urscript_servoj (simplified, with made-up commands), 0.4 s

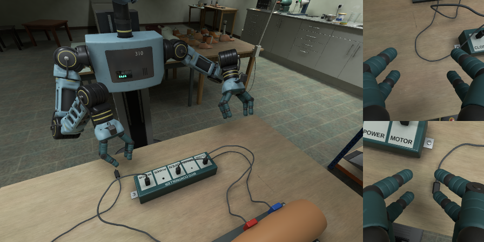R joints 26 19 -24 128 25 -112 115, 474 -135 882, 48 13 -87, 23 -97 -2, 28, tips 19 -22 131, 19 22 131, -19 22 131, -19 -22 131. L joints 9 57 10 132 57 -84 112, 495 314 960, 70 -12 -71, -17 -99 1, 72, tips 19 44 131, 19 -44 131, -19 -44 131, -19 44 131. Torso joints 599. Base. Camera 894 -117 1345, -71 34 -62, 41 91 3
right: servoj([0.4517, 0.3377, -0.4111, 2.2345, 0.4372, -1.9480, 2.0126])
right: rq_move(191)
right: set_thumb([0.019, -0.022, 0.131])
right: set_index([0.019, 0.022, 0.131])
right: set_middle([-0.019, 0.022, 0.131])
right: set_ring([-0.019, -0.022, 0.131])
left: servoj([0.1534, 0.9909, 0.1749, 2.2955, 0.9894, -1.4627, 1.9499])
left: rq_move(91)
left: set_thumb([0.019, 0.044, 0.131])
left: set_index([0.019, -0.044, 0.131])
left: set_middle([-0.019, -0.044, 0.131])
left: set_ring([-0.019, 0.044, 0.131])
set_torso([0.599])
set_base([0.000, 0.000, 0.0000])

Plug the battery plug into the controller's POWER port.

right: servoj([0.5118, 0.5392, -0.4922, 2.2421, 0.6672, -2.0192, 2.2894])
right: set_index([0.019, 0.023, 0.131])
right: set_middle([-0.019, 0.023, 0.131])
right: set_ring([-0.019, -0.023, 0.131])
left: servoj([0.1522, 0.9908, 0.1750, 2.2951, 0.9883, -1.4619, 1.9493])
left: rq_move(90)
left: set_index([0.019, -0.045, 0.131])
left: set_ring([-0.019, 0.045, 0.131])
set_base([0.000, 0.000, 0.0001])
